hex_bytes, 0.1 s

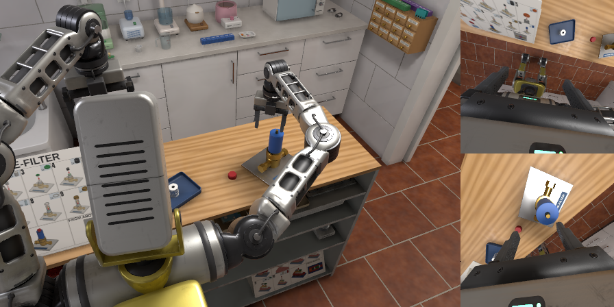R 139 726 910, -1 100 0, 97 1 -24, 75. L -273 467 616, 0 100 0, 94 0 35, 110. Base. Camera 931, 1 68 73, 100 -1 0

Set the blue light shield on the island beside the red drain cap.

84486781B7FA807801522800800800800800800000800800800
